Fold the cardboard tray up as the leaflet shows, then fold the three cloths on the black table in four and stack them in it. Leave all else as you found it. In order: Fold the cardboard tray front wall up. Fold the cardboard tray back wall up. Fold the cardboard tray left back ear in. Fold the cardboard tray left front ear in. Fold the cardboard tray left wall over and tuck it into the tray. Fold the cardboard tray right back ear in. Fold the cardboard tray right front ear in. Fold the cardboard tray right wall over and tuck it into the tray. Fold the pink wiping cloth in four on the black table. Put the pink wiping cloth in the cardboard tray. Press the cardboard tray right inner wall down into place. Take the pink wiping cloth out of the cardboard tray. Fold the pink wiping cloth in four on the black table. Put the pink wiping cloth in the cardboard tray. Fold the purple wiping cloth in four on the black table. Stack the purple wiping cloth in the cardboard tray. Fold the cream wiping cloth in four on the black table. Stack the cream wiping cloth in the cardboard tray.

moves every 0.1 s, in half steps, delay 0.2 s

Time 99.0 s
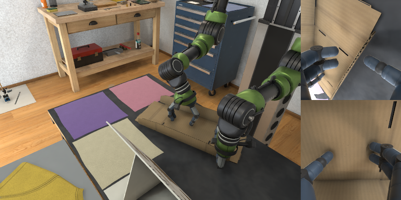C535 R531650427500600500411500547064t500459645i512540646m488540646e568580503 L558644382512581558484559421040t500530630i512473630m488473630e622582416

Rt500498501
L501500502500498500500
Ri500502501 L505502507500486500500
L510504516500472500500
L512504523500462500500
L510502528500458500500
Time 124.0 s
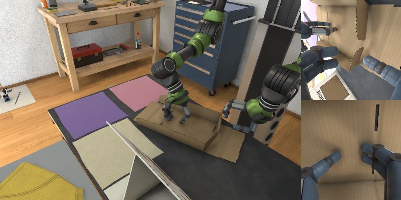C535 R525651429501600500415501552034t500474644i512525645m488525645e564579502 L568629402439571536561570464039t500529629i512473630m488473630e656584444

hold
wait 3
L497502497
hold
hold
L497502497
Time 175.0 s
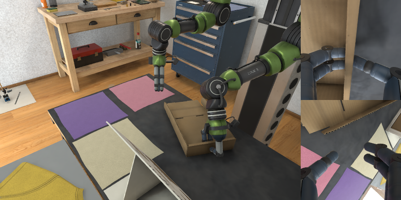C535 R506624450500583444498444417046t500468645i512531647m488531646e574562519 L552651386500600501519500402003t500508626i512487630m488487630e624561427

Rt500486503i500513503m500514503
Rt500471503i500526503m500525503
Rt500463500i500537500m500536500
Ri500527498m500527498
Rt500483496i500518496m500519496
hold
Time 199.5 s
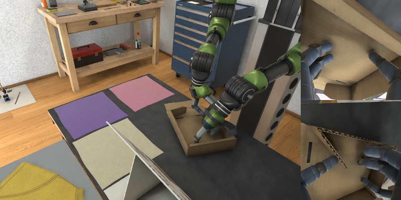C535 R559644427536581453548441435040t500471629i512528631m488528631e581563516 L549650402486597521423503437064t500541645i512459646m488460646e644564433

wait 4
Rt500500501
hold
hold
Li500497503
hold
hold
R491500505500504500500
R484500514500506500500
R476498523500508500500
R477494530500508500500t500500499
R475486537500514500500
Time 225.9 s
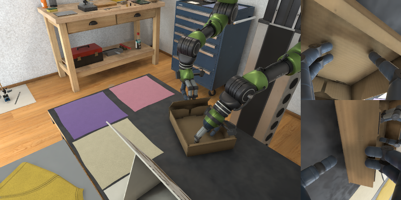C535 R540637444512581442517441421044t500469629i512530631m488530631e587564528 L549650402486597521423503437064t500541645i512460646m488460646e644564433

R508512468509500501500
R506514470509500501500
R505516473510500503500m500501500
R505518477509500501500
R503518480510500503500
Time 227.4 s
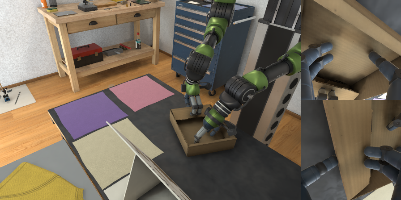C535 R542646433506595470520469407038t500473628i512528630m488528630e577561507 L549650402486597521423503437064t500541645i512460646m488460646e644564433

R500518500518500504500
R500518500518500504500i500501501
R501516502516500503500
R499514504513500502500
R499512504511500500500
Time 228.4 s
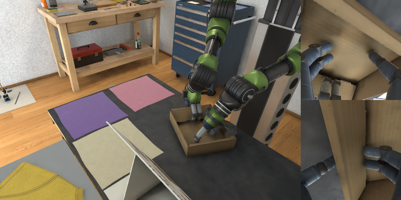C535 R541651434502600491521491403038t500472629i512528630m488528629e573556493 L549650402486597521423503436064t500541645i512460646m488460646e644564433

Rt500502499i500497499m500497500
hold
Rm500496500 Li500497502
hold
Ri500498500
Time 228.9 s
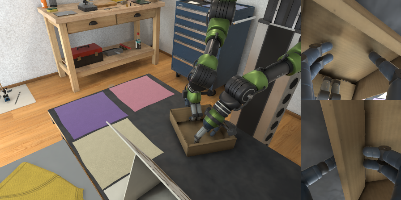C535 R541651434502600492521492403035t500475628i512527630m488527630e573556493 L549649402486597521423503436064t500541645i512459647m488460646e644564433

Rt500502500
hold
R499502503i500498500
R499502504m500496499
R500504506503500501500
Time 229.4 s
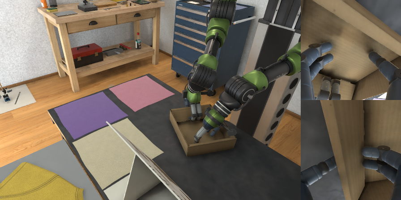C535 R541652435502600492521492403033t500475628i512525630m488526630e573556493 L549650402486597521423503436064t500541645i512459647m488460646e644564433

R498504507t500502500
R498502507i500497500
R498502507502500499500
R499500509t500501499i500497499m500496499 Li500498502
R499500509t500501500i500496499
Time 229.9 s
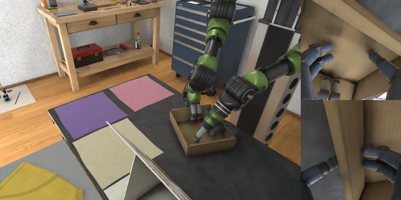C535 R541652435501600493521493403031t500477628i512525630m488525630e573556493 L549650402486597521423503436064t500541645i512459647m488460646e644564433

R499498509t500501500m500496499
R499498509
R499496509i500497499
R499496509
R499496509
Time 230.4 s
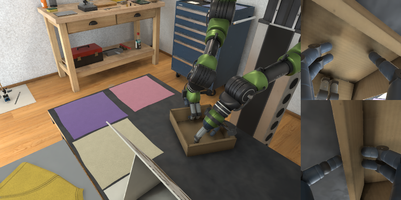C535 R541652436502600493521493403028t500479628i512524631m488524630e573556494 L549650402486597521423503436064t500541645i512459646m488460646e644564433

R497496510 Li500499503
Rt500502500i500496499m500495499
R498496507t500502499
R498496507t500503499i500495499
R499496509t500503499i500494498m500493498
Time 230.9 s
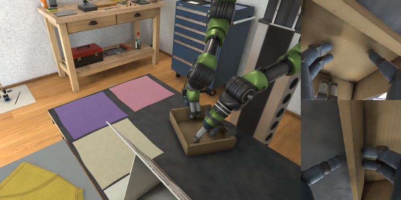C535 R541651438501600493521493403028t500479628i512524631m488524631e573557496 L549650402486597521423503436064t500541645i512459646m488460646e644564433

Rt500503499
Rt500503499i500493497m500492497
Rt500503499i500492497m500492497
Rt500503499i500492497m500491497
R498500507t500503499i500491497m500491497
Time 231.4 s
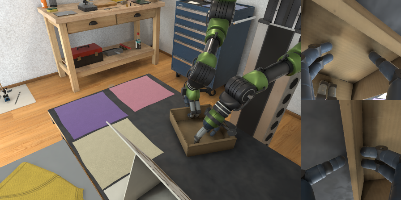C535 R541650438501600493521493403023t500483627i512523631m488523631e574557497 L549650402486597521423503436064t500541645i512459646m488460646e644564433

Rt500503499i500491497m500490497 Li500499504
Rt500503499i500490497m500490496
R497500510t500503498i500490496m500489495 Li500500504
Rt500503498
Rt500503498i500489495m500489495
Rm500488495
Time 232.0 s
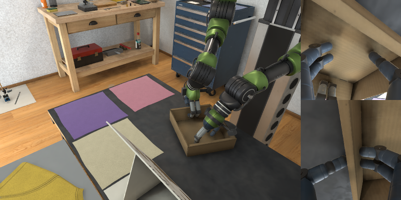C535 R541650438501600493522493403016t500488625i512521631m488521631e574557497 L549649402486597521423503436064t500541645i512459647m488460646e644564433

Rt500504499
Rt500504498i500488495m500487494
Rt500505497 Li500500502
Ri500487494
Rt500505497m500486494
Rm500486493
Rt500506496i500486493
R497500510498502501500m500485493
R497498510493502498500t500507496
R497498510489500498500t500507495i500485492m500485492
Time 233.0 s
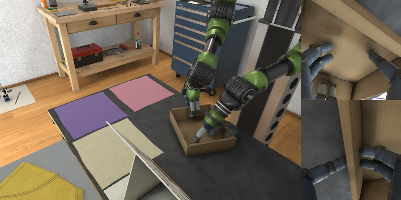C535 R541650438502600493522492403015t500488625i512521631m488521631e574557497 L549650402486597522423503436064t500541645i512459647m488460646e644564433

R498498511486500496500t500508495m500484492 Li500501502
R498498511487500498500i500485492
R497498510487502498500t500510494i500483492m500483491
R498498507486502496500t500510494m500482491
R498496507486500496500m500483491
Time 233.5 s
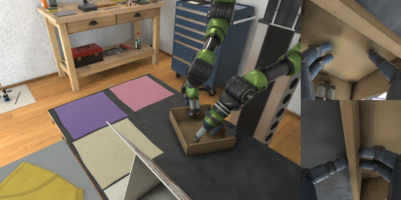C535 R541650438503599484521483404013t500489625i512520631m488519631e575559502 L549650402486597522423503436065t500541645i512459646m488460646e644564433

R496496508486500496500t500509495
R496496508487500498500t500507496i500485492m500485492 Li500502502
R496496508486500496500t500506497i500486493m500486493
R498496507487500498500t500505498i500487493m500487493
R498496507490500497500t500504498i500488493m500488493 Li500503503
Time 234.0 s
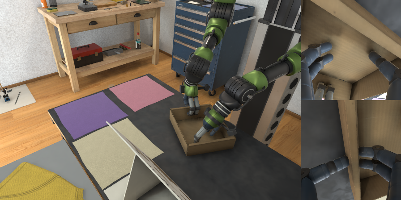C535 R541650438505596473521473406011t500490625i512519632m488519632e577561508 L549650402486597522423503436065t500541645i512459646m488460646e644564433

R498496507t500503499i500489494m500489494
Rt500502500i500490494m500490494
Rt500501500 Li500503503
Rm500491495
Ri500491495
Rt500501500 Li500504503
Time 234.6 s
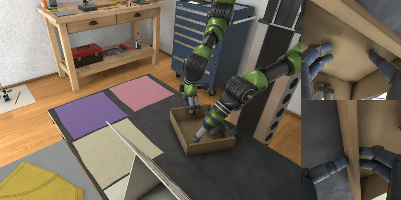C535 R541649438507595469521468408012t500489626i512518632m488518632e578562511 L549650402486597522423503436064t500541645i512459646m488460646e644564433

Ri500493496m500493496
R498500505503502501500i500497499m500497499
R499502503505502502500t500499500i500501500m500501500
R500504500509500501500t500498500i500502500m500502500
R501506496509500501500t500499500i500499500m500499500
R500506494509500501500t500498500i500500499m500500499
R501508496510500503500t500497500i500502499m500502499
R501508496510500503500t500496500i500503499m500503499
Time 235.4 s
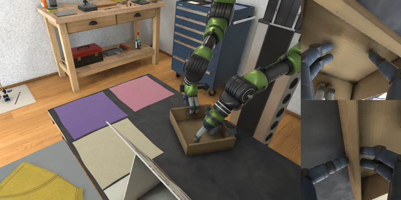C535 R541650438506596472520472406016t500488626i512521632m488521632e577561509 L549650402486597521423503436064t500541645i512460646m488460646e644563434

R501510496510500503500t500496500i500503500
R501510496509500501500t500498500m500502500
R500510494509500501500i500501500
R501510496509500501500
R501510496509500501500t500498501
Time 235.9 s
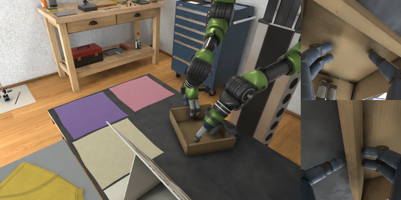C535 R541651437504598479521478405024t500483626i512525631m488525631e576560504 L549650402486597521423503436064t500541645i512460646m488460646e644564434

R501508496509500501500t500496502i500499500m500499500
R501508497509500501500t500494503i500498500m500498500
R499506498507500502500m500497499
Ri500497499m500497499
Rt500499500m500497499 Li500502502
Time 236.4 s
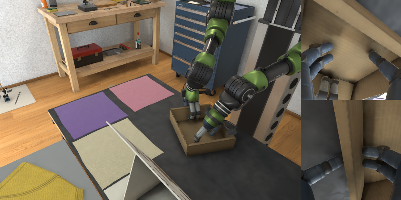C535 R541653437503599485521485403029t500480628i512525631m488525631e574558499 L549650402486597521423503436064t500541645i512460646m488460646e644564434

Rm500497499
Ri500498499
Li500502503
R500500500m500497499
Rt500502500i500499500m500499500
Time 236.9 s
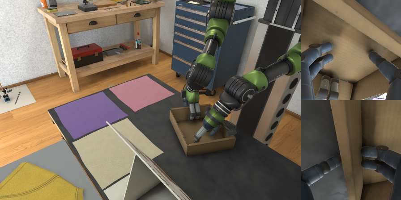C535 R541653437503599487521486403029t500477629i512523630m488523631e574558498 L549650402486597521423503436064t500541645i512460646m488460646e644564434

R499500503t500504498i500497499m500497499
R499500504t500509496i500493498m500493498
R498500507t500513492i500489495m500489495
R499498509t500513492i500487494m500487494
R499498509t500512492i500487493m500487493 Li500503503
R498496511t500510494i500487494
R498494511t500512493i500484493m500484493
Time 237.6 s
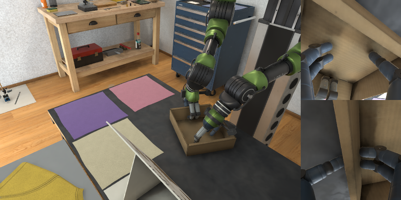C535 R541653437503599486521486403019t500485625i512521630m488521630e574558498 L549650402486597522423503436064t500541645i512459646m488460646e644564433

R498492511
R498492511t500511494i500484493m500484493
R497490510t500509496i500486494m500486494
R496490508t500505499i500490496m500490496 Li500504502
R498490505t500501500i500496498m500496498
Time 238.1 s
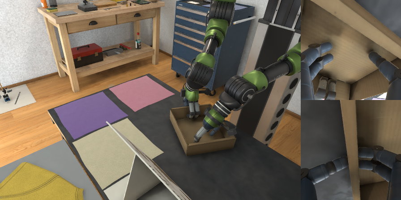C535 R541653438503599487521486403009t500490624i512516629m488516629e574558500 L549650402486597522423503436065t500541645i512459647m488460646e644564433

R498490505t500499500i500499499m500499499 Li500505502
R496490508i500501499m500501499
Ri500501499m500501499
R498494507i500499499m500499499
R498494505
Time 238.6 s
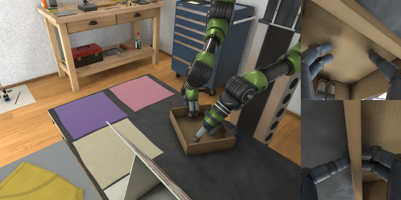C535 R540652439503599487521487403007t500491625i512516630m488516630e575559501 L549650402486597522423503436065t500541645i512459646m488460646e644563433

R499494503
R499494503i500496498m500496498
R499496503i500495497m500495497
Ri500494497m500494497 Li500505502
hold
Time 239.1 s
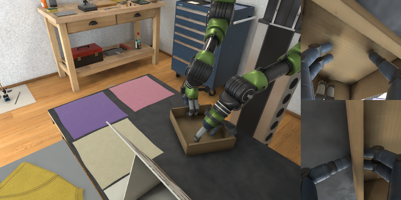C535 R540651440503599487521487403010t500491624i512518631m488518631e575559502 L549650402486597522423503436064t500541645i512459646m488460646e644564433

Ri500493496m500493496
Rt500495505i500497498m500497498 Li500506502
R499498503t500497503m500497498
R498498501t500502500i500494497m500494497 Li500506503
Rt500510494i500489495m500489495
R499498498t500512492i500487493m500487493
Ri500487493m500487493
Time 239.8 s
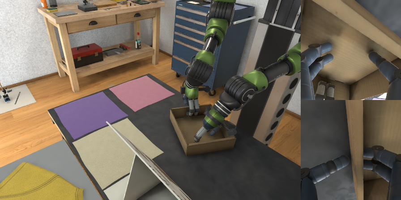C535 R540651440503599487521487403010t500490626i512518631m488517631e575559502 L549650402486597522423503436064t500541645i512459646m488460646e644564434

R500500500t500508494i500486492m500486492
hold
R500500500t500510494i500485492m500485492
R500502500 Li500506502
hold
R500504500
R500506500
R500508500
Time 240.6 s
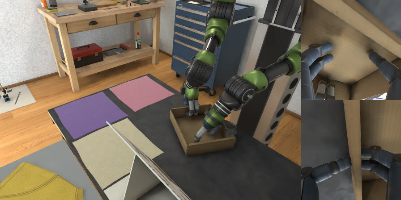C535 R540651439503599487521486403003t500495624i512514630m488514630e575559501 L549650402486597522423503436064t500541645i512460646m488460646e644563433

R500510500
R500512500
R500514500
hold
Li500505503
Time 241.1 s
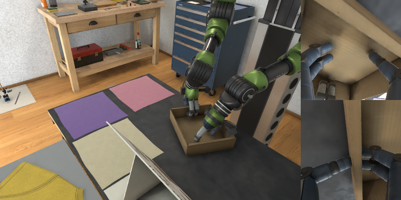C535 R540651439502599486521486403002t500495623i512514630m488514630e575559501 L549650403486597521423503436064t500541645i512460646m488460646e644563434

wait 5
Li500504502
hold
Rt500507498i500487494m500487494
R500512500506500500500t500505499i500489495m500489495
R500512500509500501500t500504501i500490496m500490496
R500514500511500502500t500503501i500491496m500491496 Li500503502
R500514500511500502500t500503501i500492497m500492497
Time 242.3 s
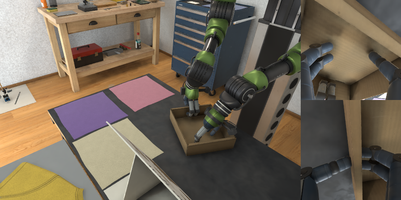C535 R540652439502599487521487403003t500494623i512514629m488514630e575559501 L549650403486597521423503436064t500541645i512461646m488460646e644564434

R500514500511500500500t500503500
R500514500511500500500i500493497m500493497
R500514500511500500500 Li500503503
R500514500511500502500i500494498m500494498
R498514501511500502500
